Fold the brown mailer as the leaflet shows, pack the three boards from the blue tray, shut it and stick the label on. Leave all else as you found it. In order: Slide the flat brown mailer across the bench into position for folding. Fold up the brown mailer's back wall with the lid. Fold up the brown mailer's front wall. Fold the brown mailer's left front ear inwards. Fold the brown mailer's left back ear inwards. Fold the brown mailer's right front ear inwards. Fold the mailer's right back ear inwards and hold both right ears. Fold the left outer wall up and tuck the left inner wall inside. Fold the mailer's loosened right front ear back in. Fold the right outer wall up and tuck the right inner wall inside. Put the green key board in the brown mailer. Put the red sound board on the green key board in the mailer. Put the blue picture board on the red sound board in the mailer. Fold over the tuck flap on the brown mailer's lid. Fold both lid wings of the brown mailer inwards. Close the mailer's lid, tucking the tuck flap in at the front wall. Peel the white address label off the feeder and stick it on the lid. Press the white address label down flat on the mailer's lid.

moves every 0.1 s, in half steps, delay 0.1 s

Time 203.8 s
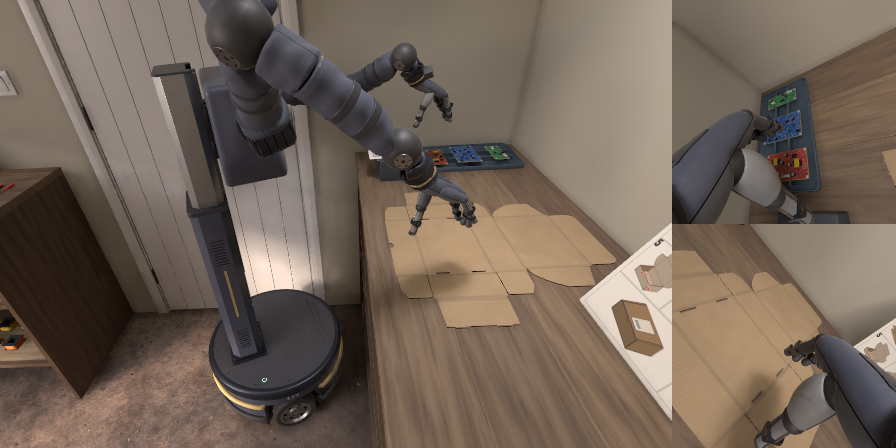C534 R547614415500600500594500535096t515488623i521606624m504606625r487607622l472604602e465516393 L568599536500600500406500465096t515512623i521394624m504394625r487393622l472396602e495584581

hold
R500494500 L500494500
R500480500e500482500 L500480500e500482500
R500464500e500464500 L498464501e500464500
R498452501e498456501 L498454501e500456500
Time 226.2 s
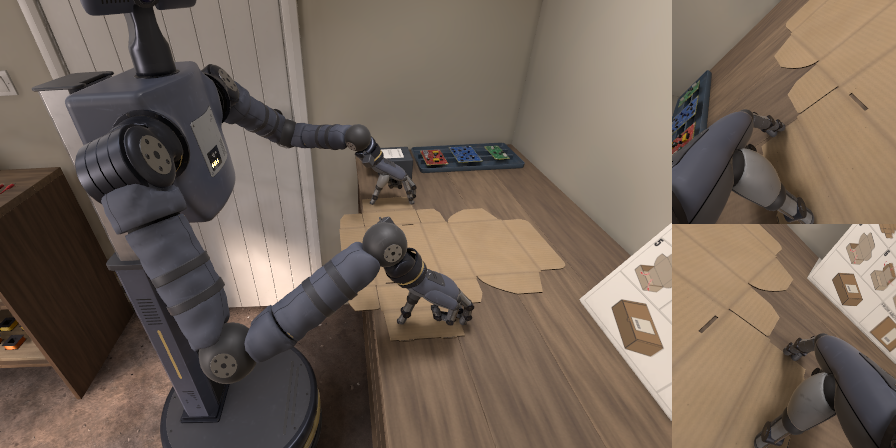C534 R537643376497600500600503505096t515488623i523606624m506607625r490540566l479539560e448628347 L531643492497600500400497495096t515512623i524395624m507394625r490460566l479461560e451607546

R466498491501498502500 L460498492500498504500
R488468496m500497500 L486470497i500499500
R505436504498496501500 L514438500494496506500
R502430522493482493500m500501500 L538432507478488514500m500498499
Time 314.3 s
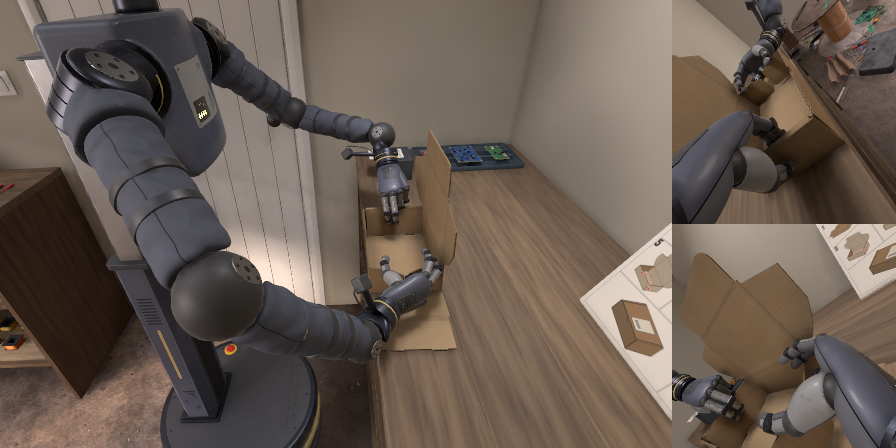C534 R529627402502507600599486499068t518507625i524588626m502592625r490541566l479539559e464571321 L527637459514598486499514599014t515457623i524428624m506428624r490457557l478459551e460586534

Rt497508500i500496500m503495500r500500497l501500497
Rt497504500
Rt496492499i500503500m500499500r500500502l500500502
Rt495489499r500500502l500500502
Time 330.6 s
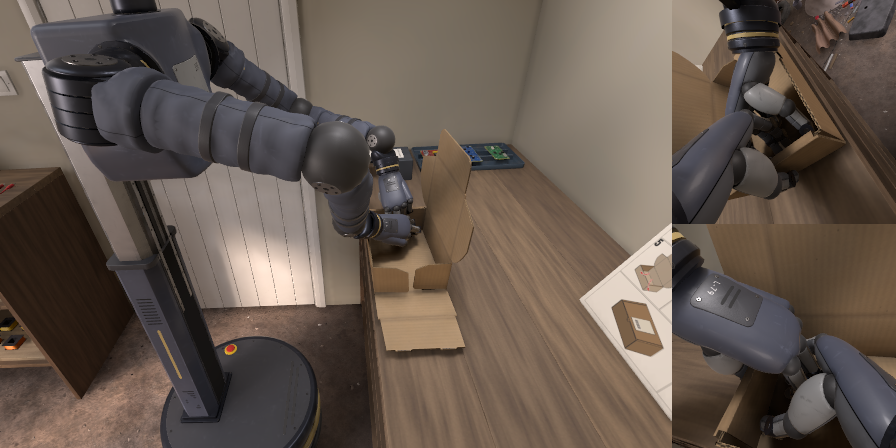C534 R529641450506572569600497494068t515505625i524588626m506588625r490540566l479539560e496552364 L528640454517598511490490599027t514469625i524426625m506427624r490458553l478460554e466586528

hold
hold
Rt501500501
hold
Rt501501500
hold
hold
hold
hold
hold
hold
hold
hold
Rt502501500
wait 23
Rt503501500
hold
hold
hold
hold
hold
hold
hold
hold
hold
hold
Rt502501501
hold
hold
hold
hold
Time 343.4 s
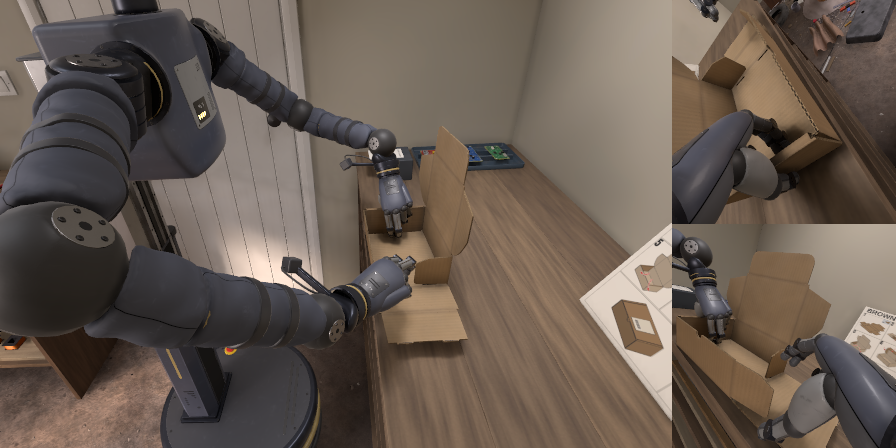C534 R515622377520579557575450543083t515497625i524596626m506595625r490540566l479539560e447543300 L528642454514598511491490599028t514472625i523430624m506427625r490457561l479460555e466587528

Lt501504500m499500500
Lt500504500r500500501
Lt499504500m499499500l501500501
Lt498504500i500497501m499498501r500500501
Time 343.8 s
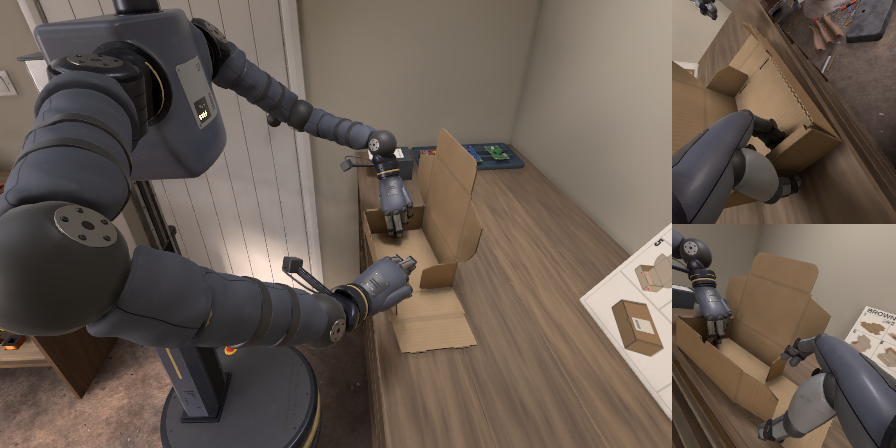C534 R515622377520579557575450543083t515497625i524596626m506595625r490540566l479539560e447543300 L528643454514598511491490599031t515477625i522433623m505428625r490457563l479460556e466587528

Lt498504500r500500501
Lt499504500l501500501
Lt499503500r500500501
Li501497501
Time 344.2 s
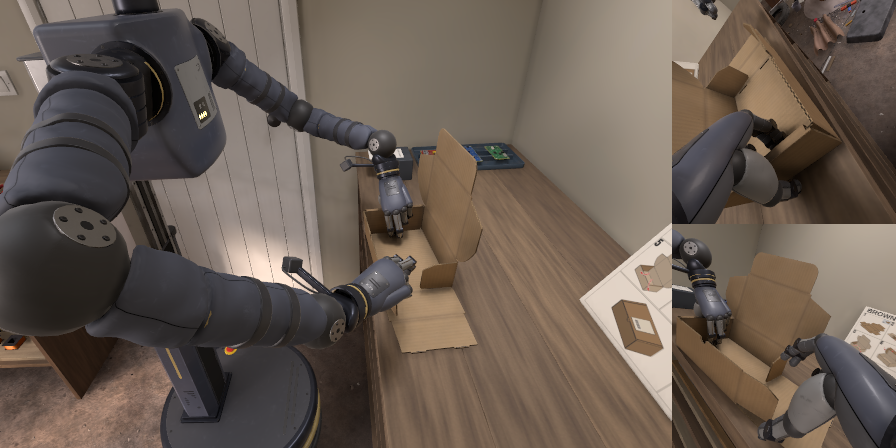C534 R515622377520579557575450543083t515497625i524596626m506595625r490540566l479539560e447543300 L528643454514598511490490599036t513481625i522433623m504428625r490456564l480460557e466587528

Lt500501500r500500501l501500501
L499506506i501498501
L499490506i500499500m500499500l500500501e503490508
L500468504r500500499l500500499
L504442502494502499500t501505500i500494501m500496500r500501500l499500500
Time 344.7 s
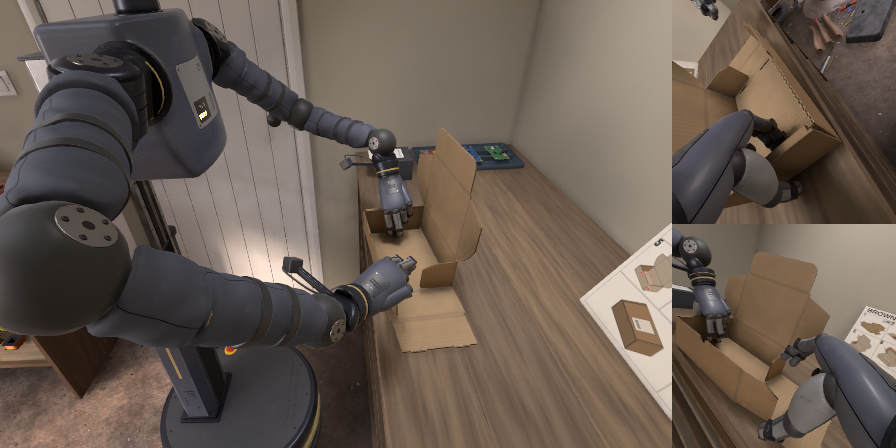C534 R515623377520579557575450543083t515497625i524596626m506595625r490540566l479539560e447543300 L528641455513598511490490599038t513482625i523431623m504427626r490456565l480460558e466586529

L506428501488502500500t502512499i500483502m501487500r500502500l500501501
L505422497487502501500t502518499i501479502m502479500r500503501
L507426489488504503500t501514499i501482501m502485500r500502501l500501501
L513448464492502510500t501507499i501491500l500500501
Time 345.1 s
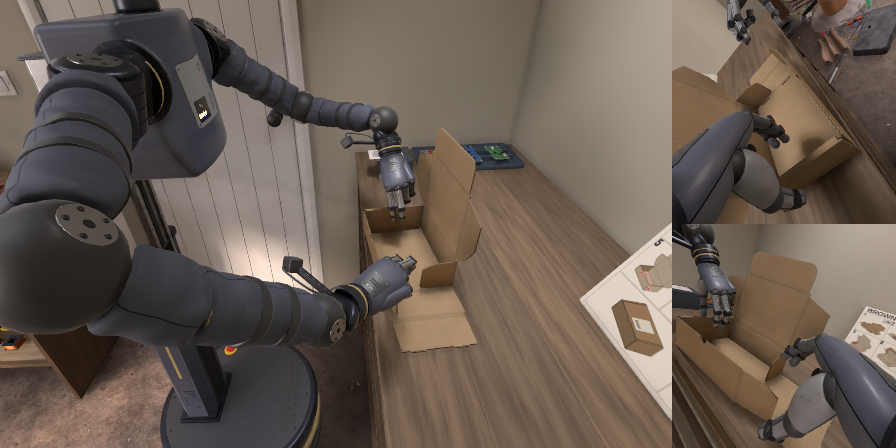C534 R515622377520579557575450543083t515497625i524596626m506595625r490540566l479539560e447543300 L529625454513599503492498600069t514496625i523413625m505410626r490459565l479461558e467582532

L514476437493500516500r500501501l500500501
L514502425496500517500i500499500
L512520433497500514500
L506546461498500508500
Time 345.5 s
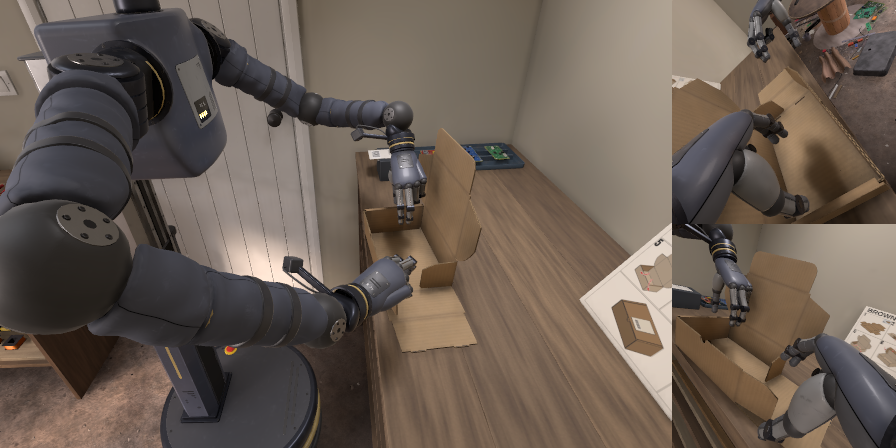C534 R515623377520579557575450543083t515497625i524596626m506595625r490540566l479539560e447543300 L531622441502600499493501600077t515500624i524407625m506407626r490460566l479461559e475581523

L501570487
L498582501
L498578501
L500564500
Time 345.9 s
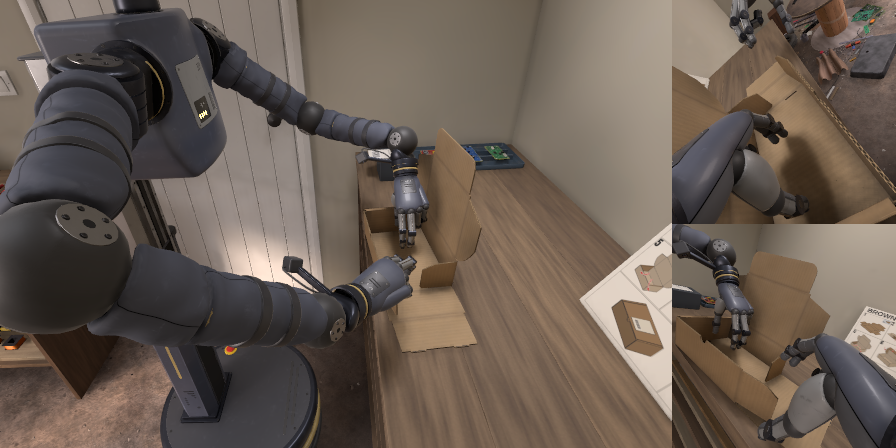C534 R515622377520579557575450543083t515497625i524596626m506595625r490540566l479539560e447543300 L532637438500600498493502600078t515500624i524407625m506407626r490460566l479461559e475585515

L500550500
L500538500
L496540505m500499500
L497542507t499497501
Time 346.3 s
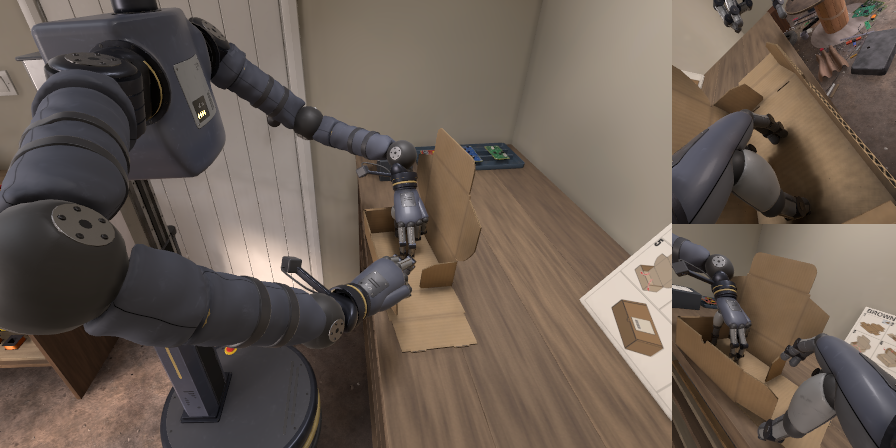C534 R515622377521579557575450543083t515497625i524596626m506595625r490540566l479539560e447543300 L532643437501600498493502600080t516503624i524407626m506409625r490460566l479461559e473588512

R507502500501500502500 Lt499496501m500497501
Lt499495501
L496542509t499494501m500496501
R507502500498502504500 Lm500495501
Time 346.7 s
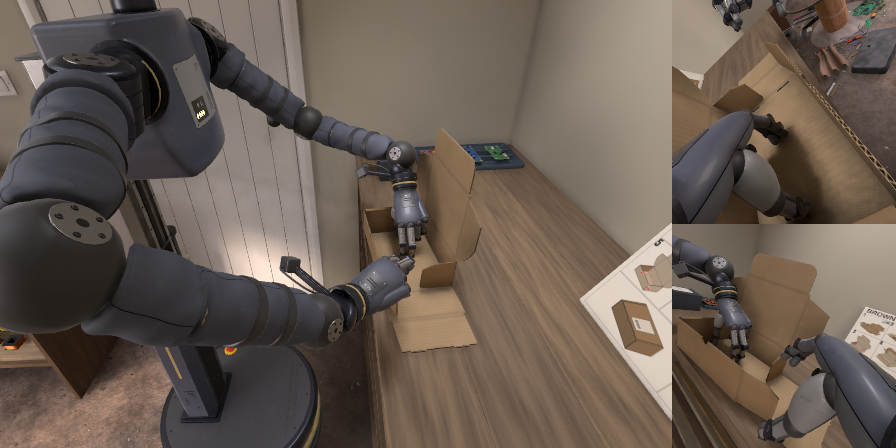C534 R514622377520579558575450542083t515497625i524596626m506595625r490540566l479539560e447543300 L532643437501600499492501600080t516503624i524407625m506409625r490460566l479461559e474588512

R511498488490514525500 Lt498493501
R516492476480526548500 Lt498492501m500494501
R517488470475530558500 Lt498491501
R517488470475530558500e499476498 L496540509m500493502
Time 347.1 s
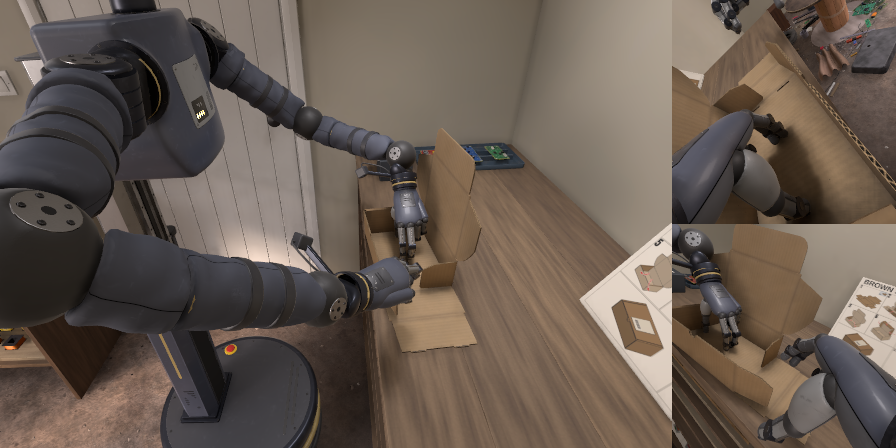C534 R515621372504589546592479533083t515497625i524596626m506595625r490540566l479539560e444537299 L532643437502600499492501600080t515503624i524407625m506408625r490460566l479461559e474588512

R522494472472532558500e515492505 L498528508t498491502
R528504473471530556500e543488516 L497514507t498491502
R551516487471522533500 L498512504t498492501
R569530501470512509500 Lt499497500m500498500
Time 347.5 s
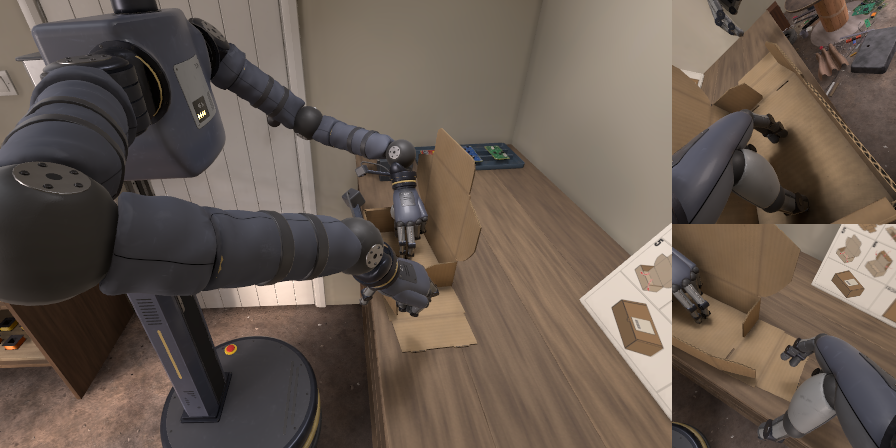C534 R520621367479593529598518513083t515497625i524596626m506595625r490540566l479539560e453535302 L532643438501600499492501600077t515499625i524407626m506406626r490460566l479461559e473588513

R576542511472504494500 Lt500496500i500502500m500503499r500500499l500500499
R576544516474498485500 Lt500491500i500505500m500506499r500500497l500500497
R574546517477496482500 Lt500488501i500506501m500507500
R573546518477496482500 Lt500489500r500500497l501500497
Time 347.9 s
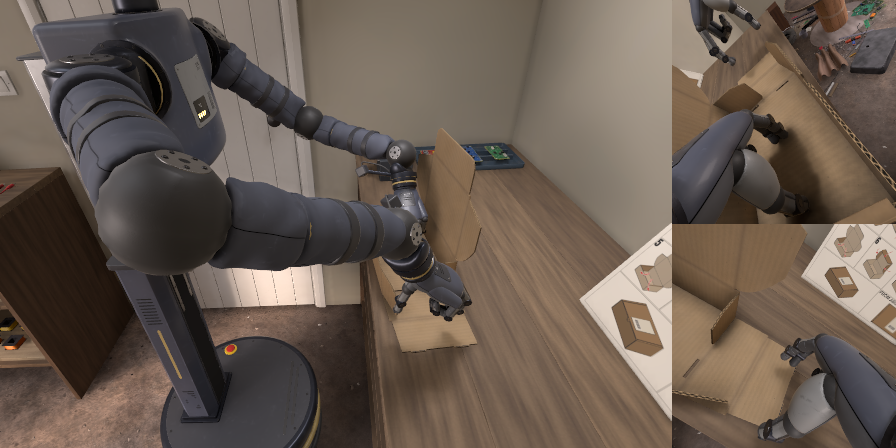C534 R536630369486598511599513509083t515497625i524596626m506595625r490540566l479539560e468540312 L532643437501600499493501600075t515500625i524410626m506409625r490460564l479461557e473588513

R563548517480496484500e550530549 Lt500491500i500501500m500502500r500500497l501499498
R549546514484496486500 Lt500495500i500500499m500499500l501499498
R528540506 Lt500497500i500499499r500500497l500499498
R508532502 Lt500498500i500498500m500498500r500499498
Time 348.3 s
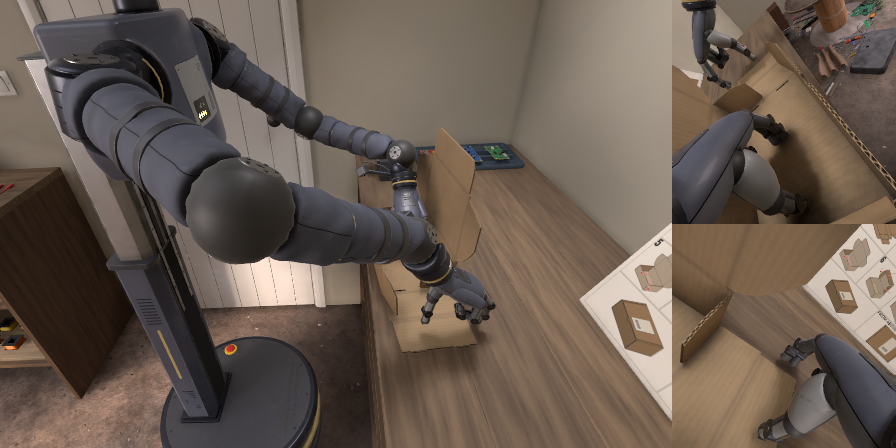C534 R547638371494600500599506510083t515497625i524596626m506595625r490540566l479539560e476545320 L532643438501600499493501600072t515498624i524411625m506410625r490460561l479460555e473588513

R500530500499498498500 Lt500499500i500498500r500499500l500500501
R497526499 Lr500499502
R487516499 Lt500499500i500499500m500497500l500501502
R475510497 Lr500500502l500501502
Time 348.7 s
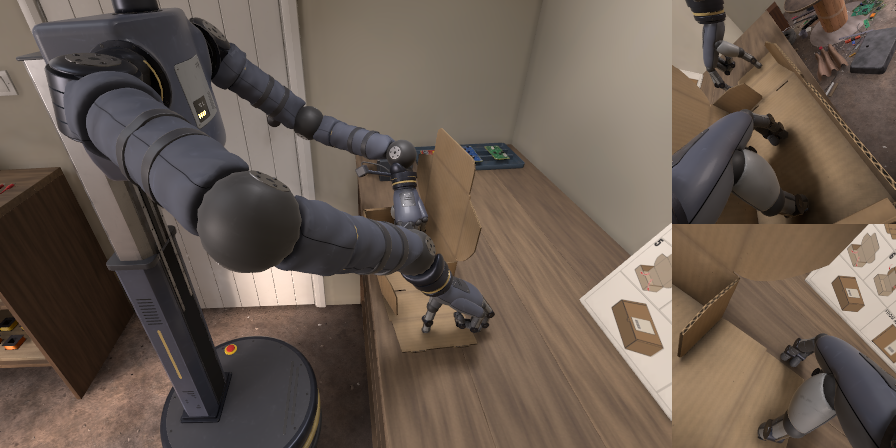C534 R546643371496600499599504510084t515497625i524596626m506597625r490540566l479539560e476549321 L532643437501600499493501600074t515499624i524408625m506410625r490459562l479460555e473588513

R467510497m501499501 Lt500500501r500501502l500501502
R465508496 Lm500498501
R465508496i500497500m501497501 Lr500500502l500500501
R466510495m500496500
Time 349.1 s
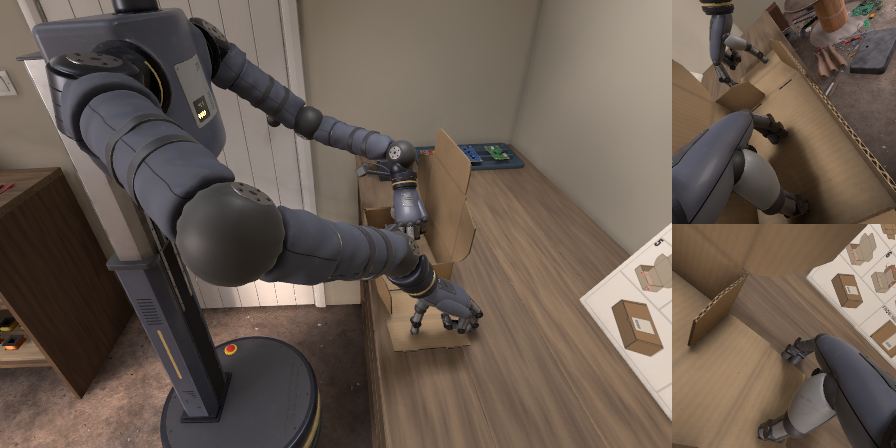C534 R540643370497600499599503510086t515497625i524599625m507599625r490540566l479539560e473550319 L532643437501600499493501600077t515501625i524408625m506408625r490460564l478461557e473588512

R465510496i500495501m500495501e487498487
R465508496e487496487 Lt500496500m499500500
R465508496i500495501m500494501e484498486 Lt500494500i500501500m500501500r500500498l501500499
R465510496m500493500e485500488 Lt500492500i500502500r500500497l501499498
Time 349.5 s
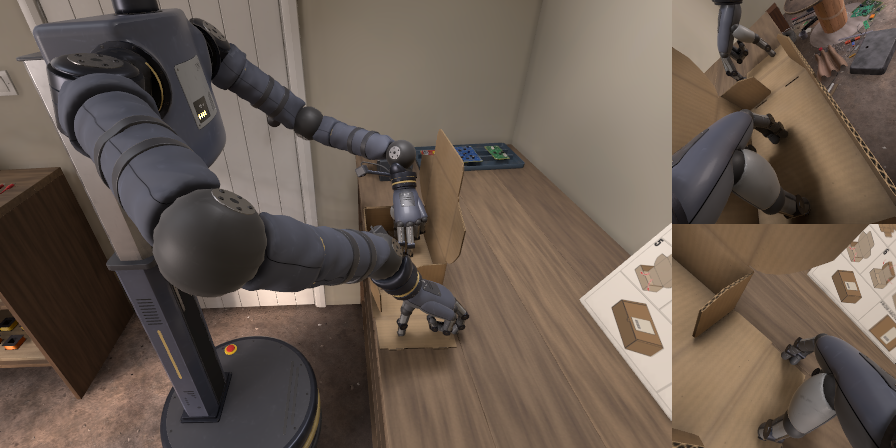C534 R534643370497600499599503510085t515497625i524597625m507599626r490540566l479539560e470550315 L532643437501600499493501600079t515502624i524408625m507408625r490459565l478461558e473588513

R465510496 Lt500493500i500501500
R466510498i500496501 Lt500494501
R476508499m500494500 Lt500495501i500499500m499500501
Lt500496501
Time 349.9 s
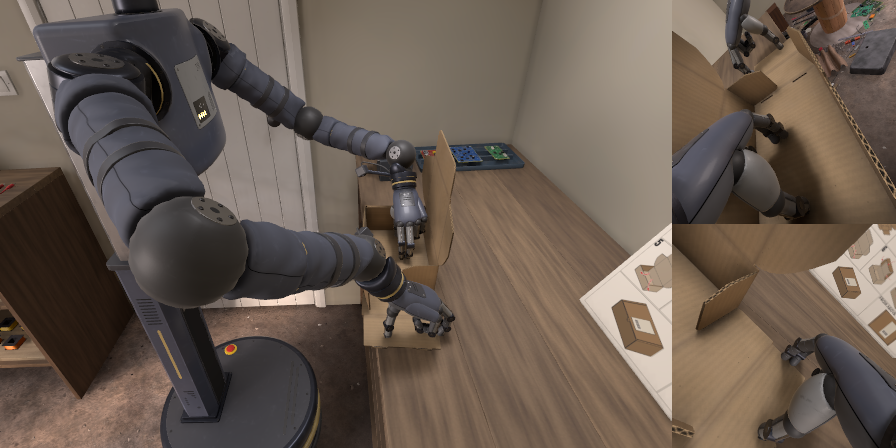C534 R528643369497600499599503510084t515497625i523596625m506597625r490540566l479539560e466550312 L532643437501600499493501600078t515501624i524409625m507408625r490459562l479460556e473588513

Ri501496500 Lr500500501l500501501
R496510500i501496500 Lt500497500i500499500
R496504498t500495500i501501501m500501501 L499512503m499499500r500500502l500501502
R497474492499498503500t500490498i501507500m500508501 L495520508499506503500
R499444487497494499500i501507499m500510500 L492526510499512503500
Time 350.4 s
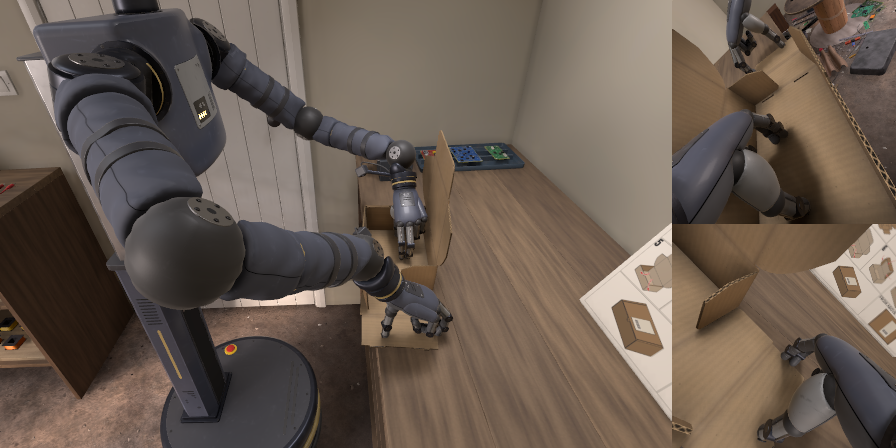C534 R527641368496600499599504511091t515492624i524599626m506598626r490540566l479539560e464548311 L532643438500600498495502600078t516502624i524407625m506408625r490459564l479461558e473588513

R484442486490474488500i500506499m500509500 L487534513500514500500r500500501l500500501
R462466488479454478500i499504499 L486540516498512501500m501499501
R451488493476444473500e448490469 L487542517498508504500
R447502495476442473500
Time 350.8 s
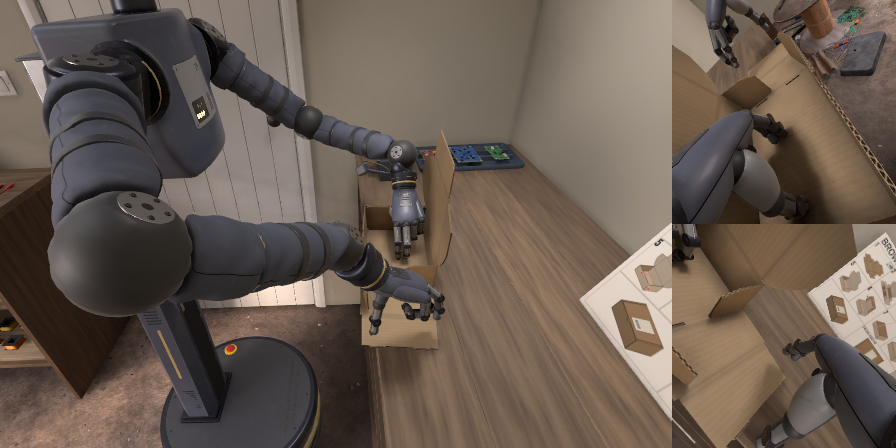C534 R520632365514598488592492539096t515488623i524606624m506607626r490540566l479539560e455544304 L530643438501600499502501600077t516500624i524407625m505407625r490459565l479461558e474587512

R447508495476442473500m500499499
R447510495476442470500
R446508494476442470500
R446508494475442471500
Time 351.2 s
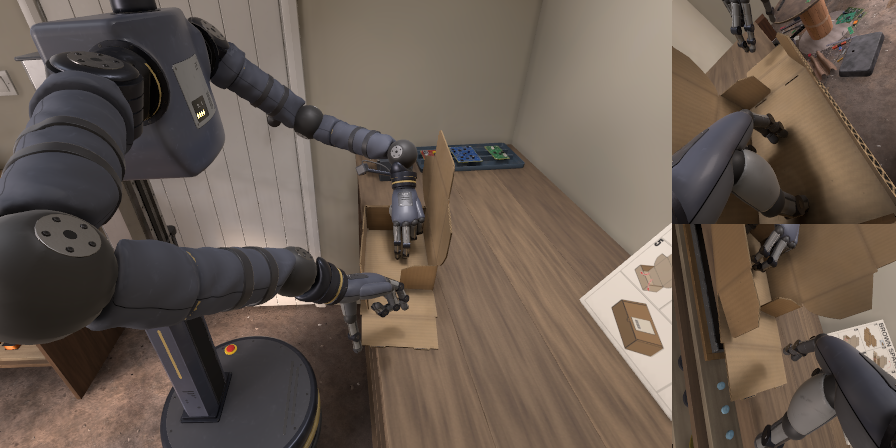C534 R508633363542589482563486576096t515488623i524606624m506606625r490540566l479539560e441544299 L530643438501600499502501600077t516499624i524407625m505407625r490459565l479461558e474587512

R451508493476444470500 L492542514498502504500
R455510496477446472500
R463522512481452477500
R474536530484460482500
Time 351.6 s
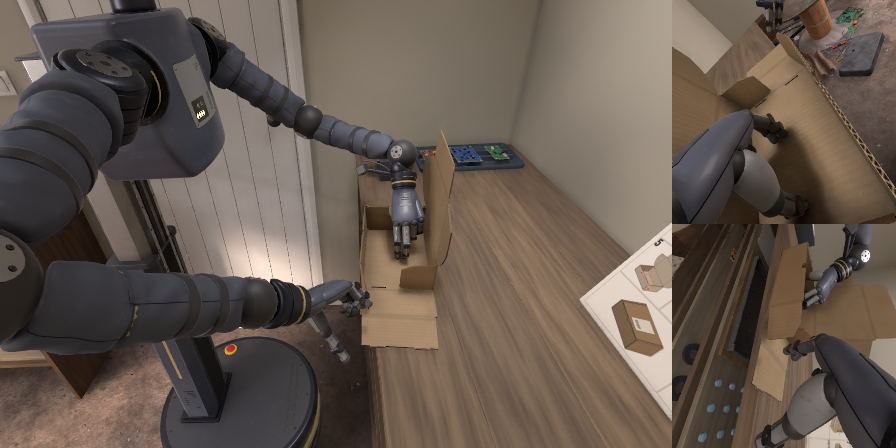C534 R499634362563576488529490595096t515488623i524606624m506606625r490540566l479539560e432544296 L530643438502600499502501600077t516499624i524407625m505407625r490459565l479461558e474587512

R493542545488476489500
R513542551496492498500
R538526542502500511500
R559506526504504521500
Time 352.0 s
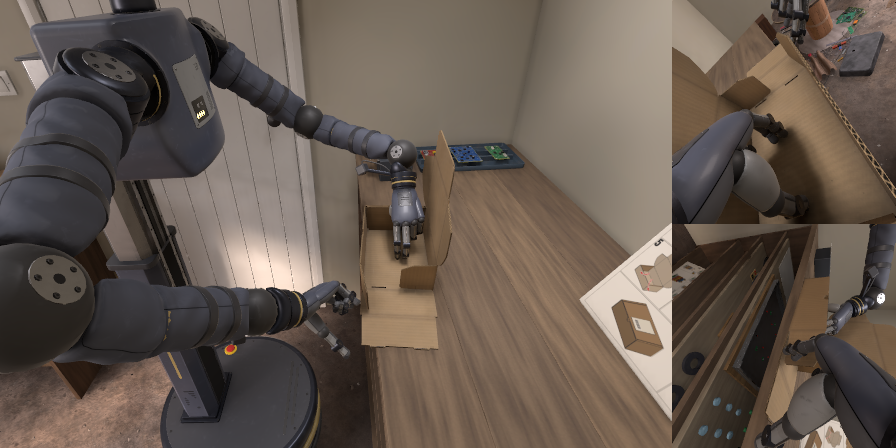C534 R498642372569572494515495599096t515488623i524606624m506606625r490540566l479539560e438551299 L530643438501600499502501600077t515499624i524407625m505407625r490459565l479461558e474587512

R563492522507506533500
R555488524511510543500
R550484527511514547500
R547484537514520555500
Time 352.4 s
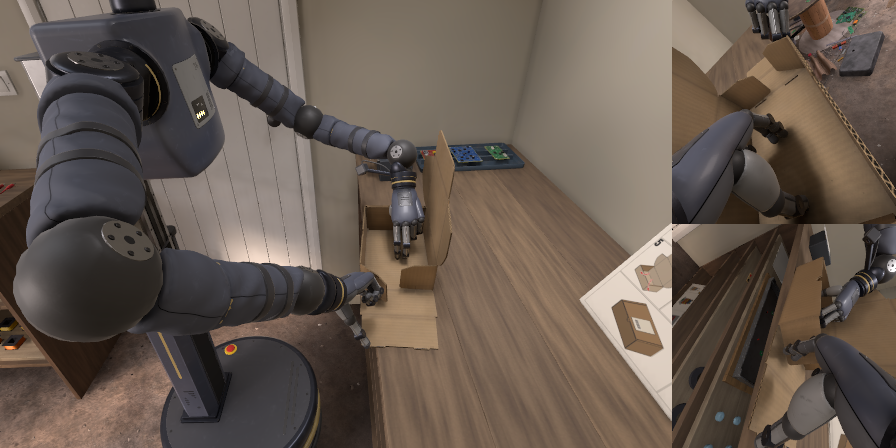C534 R509641377548588496522493597096t515488623i524606624m507606625r490540566l479539560e451548303 L530643438502600499502501600077t515499624i524407625m505407625r490459565l479461558e474587512

R544486541512524561500m500501500
R530490533506520543500
R515496524502512522500
R503502519502506515500
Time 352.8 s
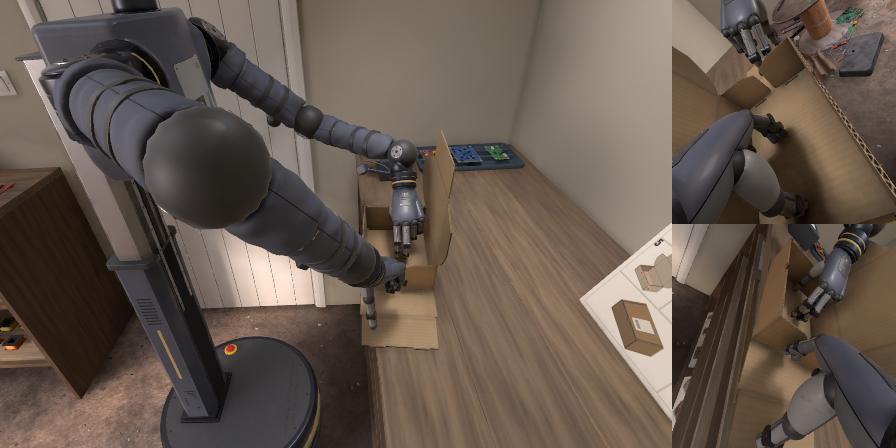C534 R514639385514599498538496592096t515488623i524606624m507606625r490540566l479539560e475532318 L531643438501600499502501600077t516499624i524407625m506406625r490459565l479461558e474587512

R503502519501504513500
R506502520500504512500
R505502523500504512500
R504502521502504511500
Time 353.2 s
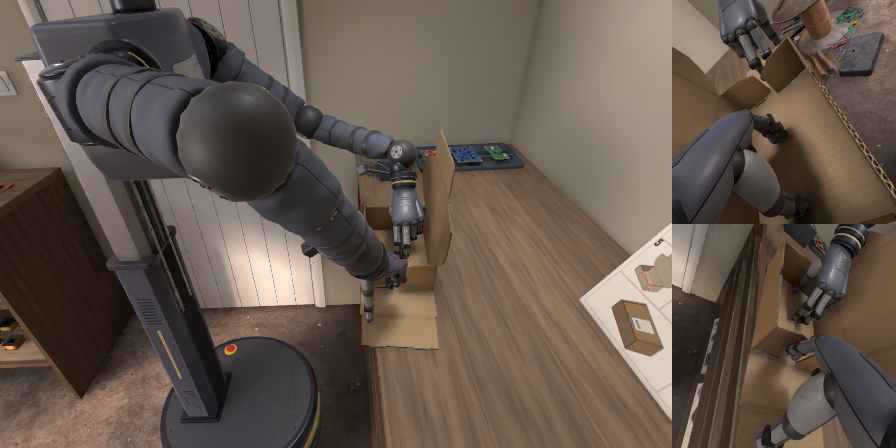C534 R514639388506600499541499591096t515488623i523605625m507607625r490540566l479539560e479529322 L530643438501600499502501600077t516499624i524407625m505406625r490459565l479461558e474587512

R496500531501502509500e510504512
R484502543500502507500e507514507
R472504549i501502499
R471506540
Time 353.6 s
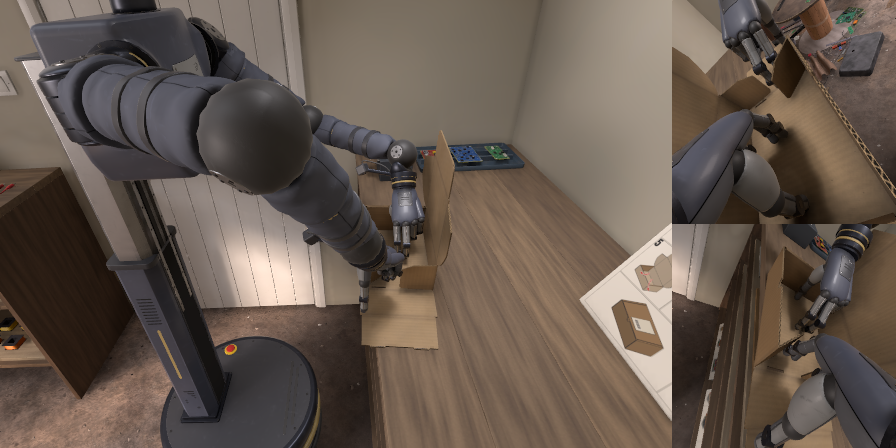C534 R510638395500600500543500590096t515488623i523605625m507607625r490540566l479539560e482530325 L530643438501600499502501600077t516499624i524407625m506406625r490459565l479461558e474587512

R483504522
hold
R504502502i501505498
Ri501506498
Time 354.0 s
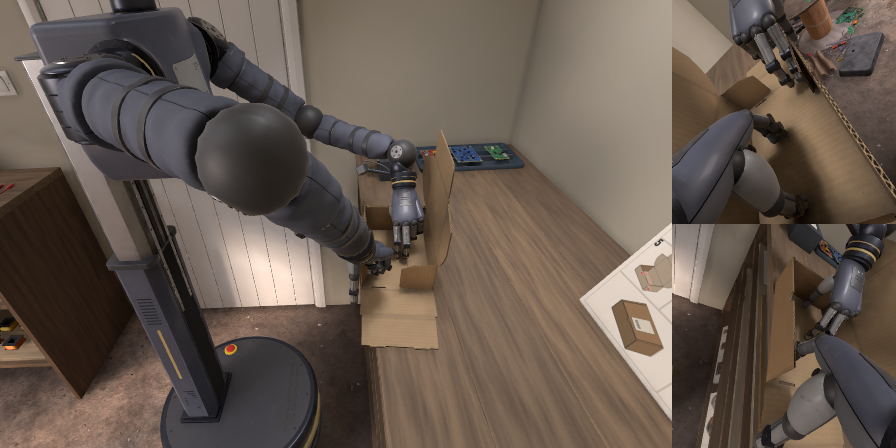C534 R507639399500600499543500590096t515488623i524603625m507607625r490540566l479539560e481534324 L530643438501600499502501600077t516499624i524407625m506406625r490459565l479461558e474587512

hold
Ri501505498
Ri501503499
hold
Ri501502499
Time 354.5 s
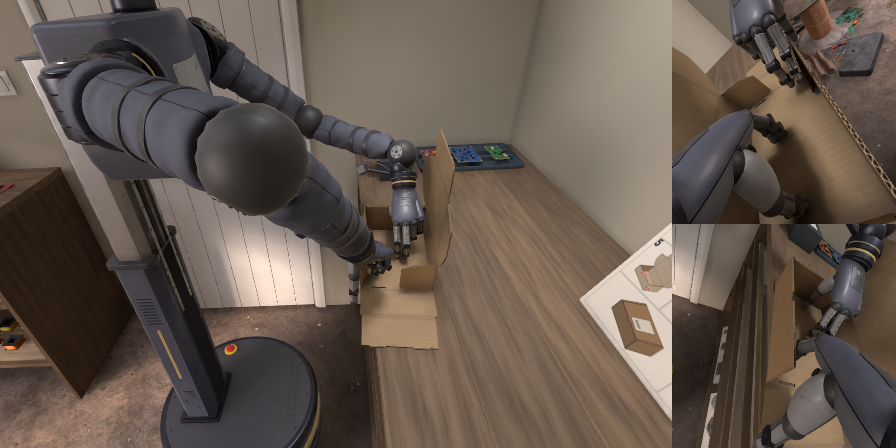C534 R507639399500600500543500590096t515488623i524608624m507607625r490540566l479539560e481534324 L530643438501600499502501600077t516499624i524407625m506406625r490459565l479461558e474587512

R506502501i501500500
R523502483i500499500
R544500461
R540500458501498497500i499498500
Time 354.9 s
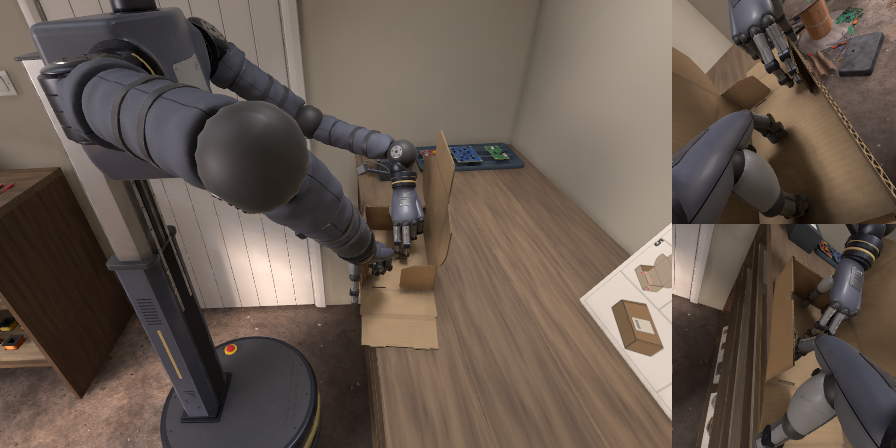C534 R508639397500600499543500590096t515488623i525608623m507607625r490540566l479539560e481533324 L530643438501600499502501600077t516499624i524407625m505406625r490459565l479461558e474587512

R521500473i499499501
R509502480
R507502481499502498500i500499501
R510504482e483510480 Le487514499
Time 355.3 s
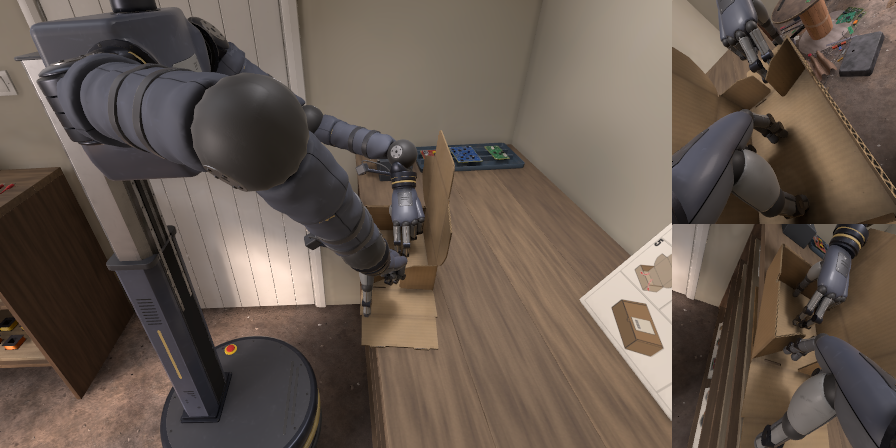C534 R513638390502600500542499591096t515488623i524607624m507607625r490540566l479539560e481528324 L530643438501600499502501600077t516499624i524407625m506406625r490459565l479461558e474587512

R512504481499502498500e478516476
R509504477499500498500e465528463 Le492510503
R501502464500498500500e439542441
R495502454e428546439
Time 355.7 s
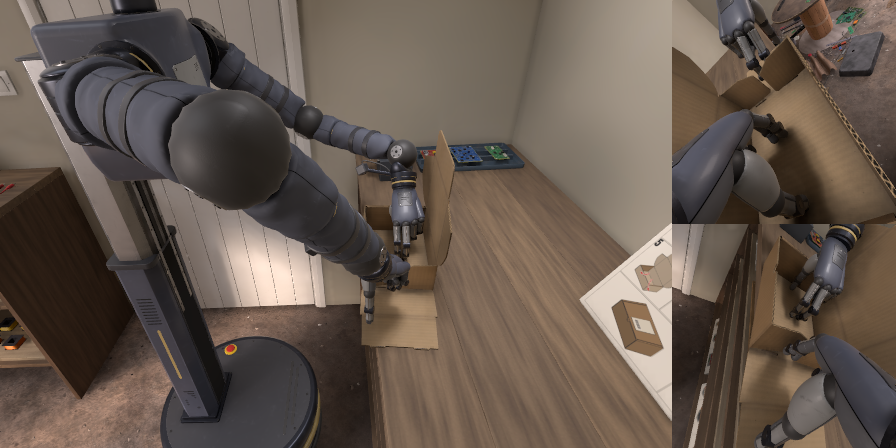C534 R514639386504600499543499590096t515488623i524606624m507607625r490540566l479539560e476532319 L530643438501600499502501600077t516499624i524407625m506406625r490459565l479461558e474587513

R499502468
hold
R507502503
hold
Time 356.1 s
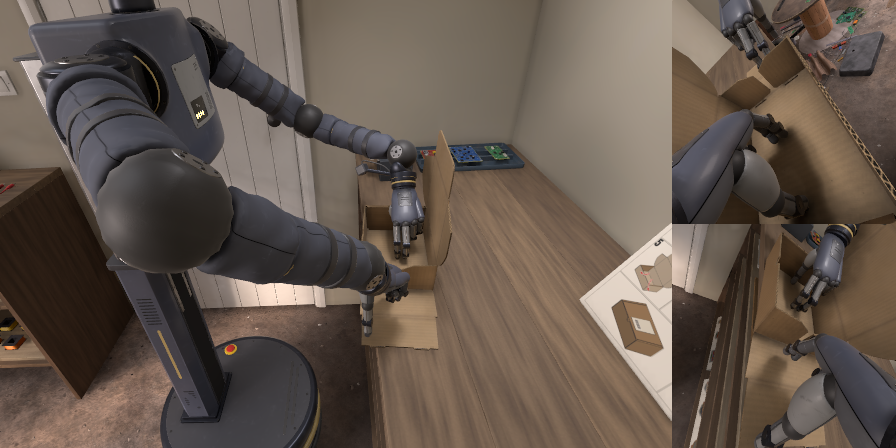C534 R512638379504600500542499591096t515488623i524606624m507607625r490540566l479539560e466538311 L530643438501600499502501600077t515499624i524407625m505406625r490459565l479461558e474587513

hold
hold
hold
hold
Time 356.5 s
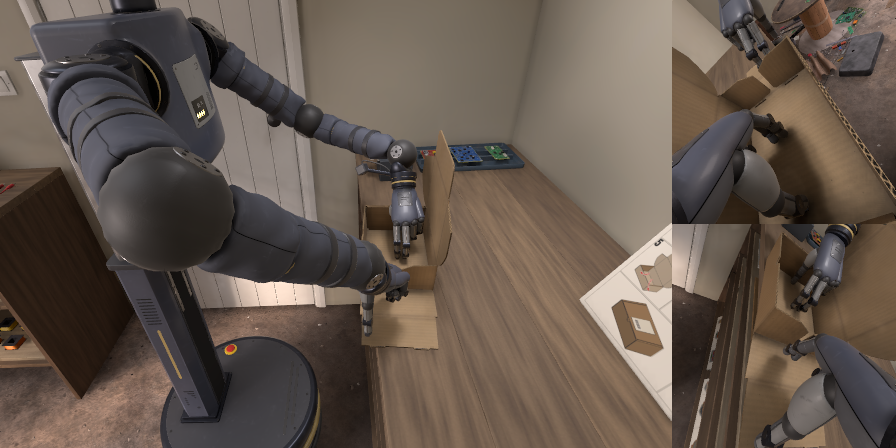C534 R512638379504600499542499591096t515488623i524606624m507607625r490540566l479539560e466538311 L530643438501600499502501600077t515499624i524407625m505406625r490459565l479461558e474587513

hold
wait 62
R494490468498498494500t500515502i500492501m500491500e455506469
R484478437498496485500t500518502i500488501m500487500e412514447
R479482445494494475500t500516501i500487500m500487500e412508451
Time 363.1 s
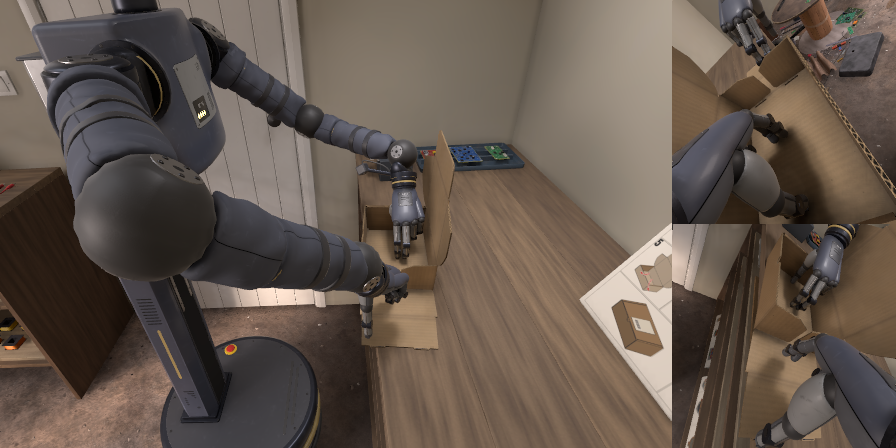C534 R511637374507600499541498591091t515495624i524600626m507602625r490540566l479539560e463538308 L530643438501600499502501600077t516499624i524407625m506406625r490459565l479461558e474587513

R482492471494492468500t500512500i500489500m500487500e434512471
R486498490495490465500t500506500i500489500m500488500e435522475
R490500492494492468500t500504500i500495500m500495500
R493502493497494476500i500501500
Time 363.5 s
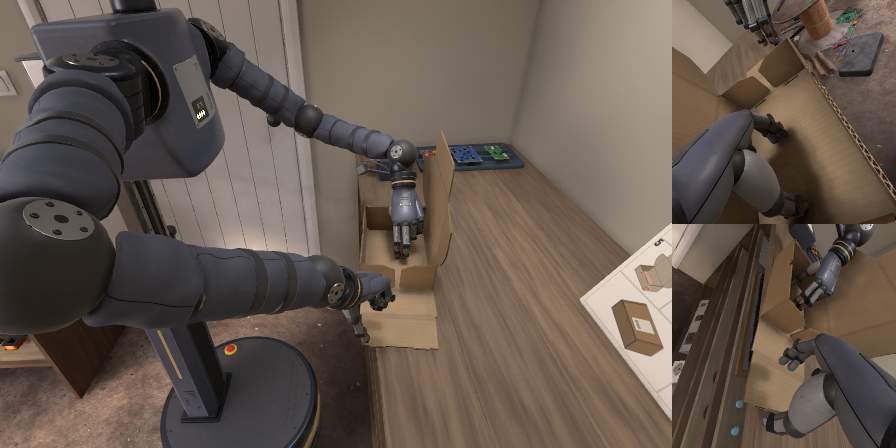C534 R507634367533594495534492594059t515510624i524584625m506585625r490540566l479539560e442543299 L530643438501600499502501600077t515499624i524407625m506406625r490459565l479461558e474587513

R497504495498496482500t500506500i500501500m500499500r500500499l500500499
R498506497499496484500t500501500i500497500m500498500r499500500l501500500
R497506499499496484500t501503500
R496504498498496482500t500498500r500500501l500500501
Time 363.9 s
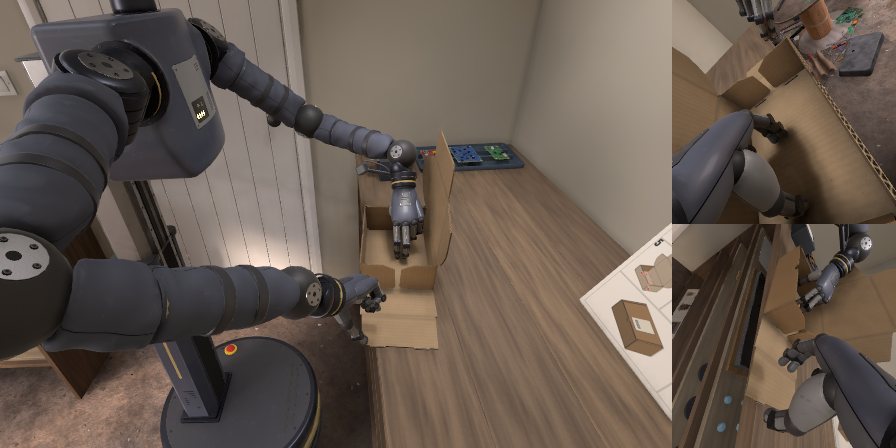C534 R506634366546589496530489595056t515513624i524583625m506584625r490540566l479539559e435547297 L530643438501600499502501600077t515499624i524407625m506406625r490459565l479461558e474587513

R496504498498496482500t500498500m500499500
R495506496499496484500
R497508499500496486500
R497512499503496486500
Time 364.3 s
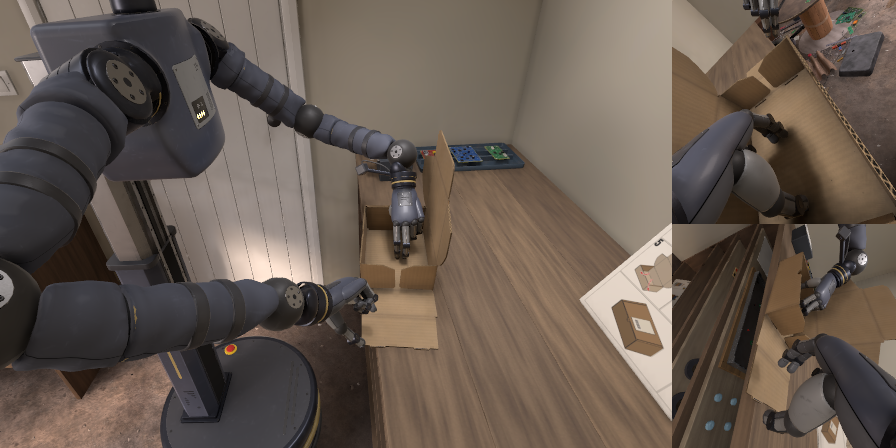C534 R504634365557582497525486596056t515511624i524583625m506583625r490540566l478539560e426553297 L530643438501600499502501600077t515499624i524407625m506406625r490459565l479461558e474587513

R496516498506496487500
R495516496506496487500
R497516495505496485500
R497516495503496486500
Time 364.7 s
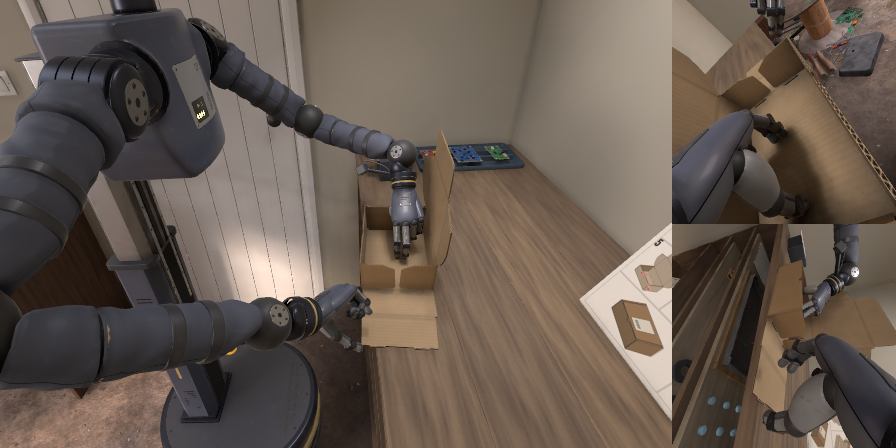C534 R502637364566575503520479596056t515511624i524583625m506583625r490540566l478539560e416561299 L530643438501600499502501600077t515499624i524407625m506406625r490459565l479461558e474587513

R495516496504498488500
R497514495506498487500
R492522495508496483500
R485546491522490474500
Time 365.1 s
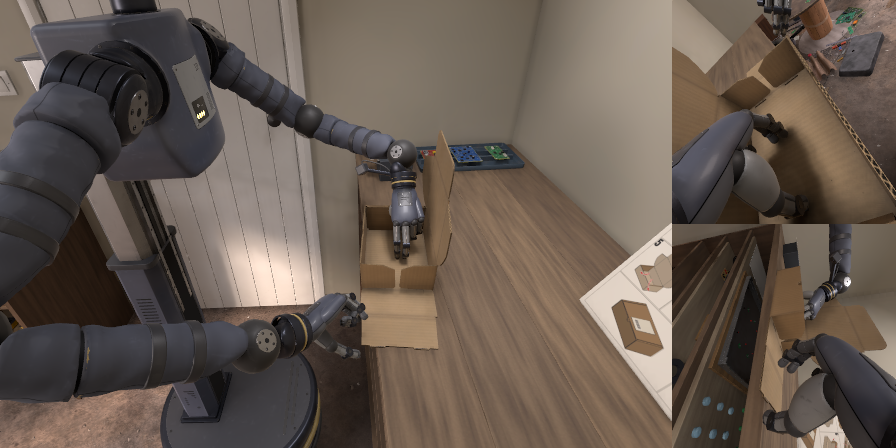C534 R501639363572569507516473595056t515511624i524583625m506583625r490540566l478539560e409566302 L530643438501600499502501600077t515499624i524407625m506406625r490459565l479461558e474587513

R478570488532488468500
R484574489527490471500
R495568496517494482500
R510560501509496492500
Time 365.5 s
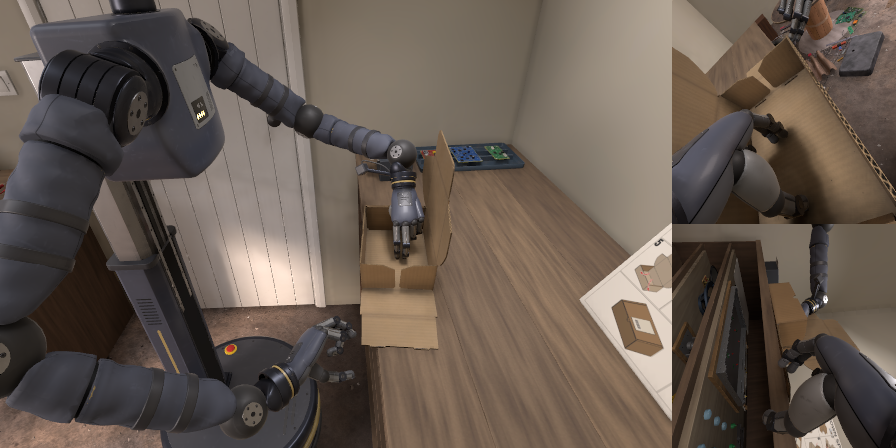C534 R496652361584549524501454589056t515511624i524583625m506583625r490540566l478539560e401583314 L530643438502600499502501600077t515499624i524407625m506406625r490459565l479461558e474587513

R518552503
R515530502
hold
hold
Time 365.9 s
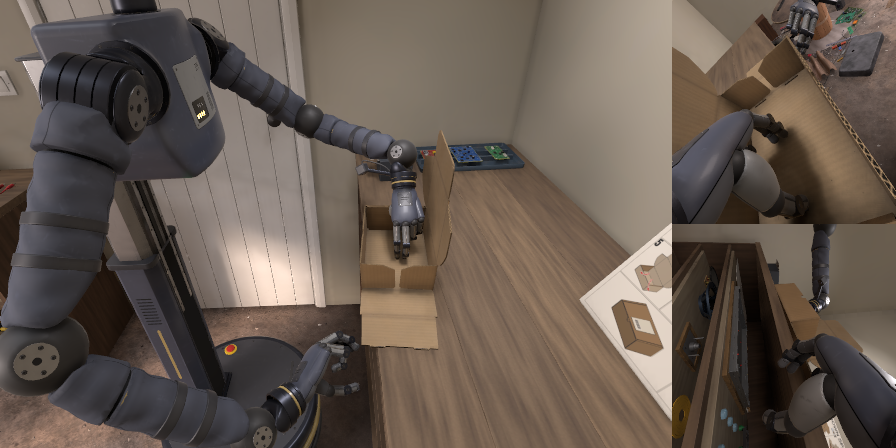C534 R498660361584546527499452587056t515511624i524583625m506583625r490540566l478539560e406592321 L530643438501600499502501600077t515499624i524407625m506406625r490459565l479461558e474587513

hold
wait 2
R507502500
hold
hold
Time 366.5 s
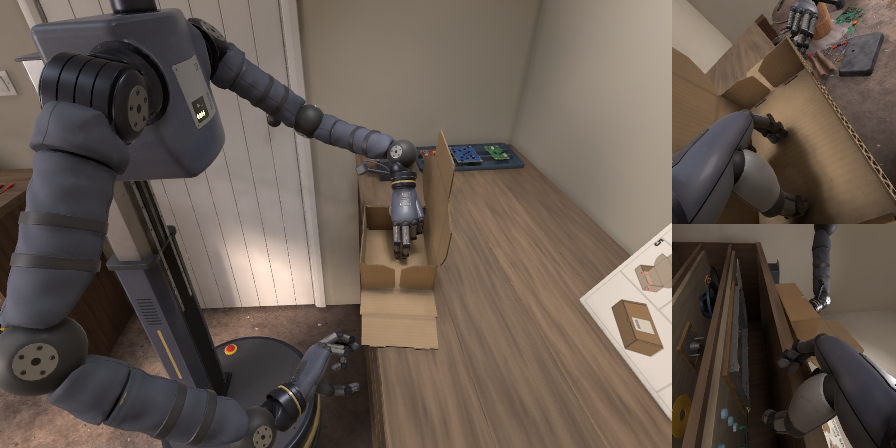C534 R498660361584547526499452588056t515511624i524583625m506583625r490540566l478539560e406591320 L530643438501600499502501600077t515499624i524407625m506406625r490459565l479461558e474587513

R507502503
R520500502
R532498499
R531488497502500506500
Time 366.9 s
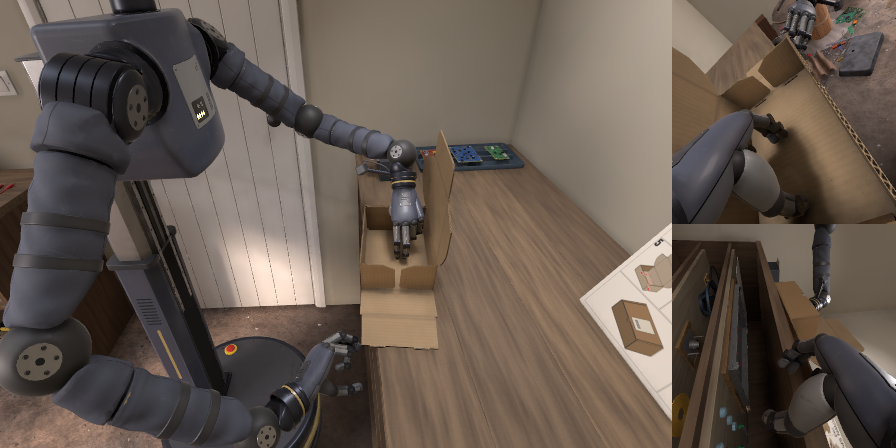C534 R501660361584547526499452588056t515511624i524583625m506583625r490540566l478539560e408592320 L530643438501600499502501600077t515499624i524407625m506406625r490459565l479461558e474587513

R523474495505500511500
R515464493507500515500
R512456493508500516500
R512450497511498521500
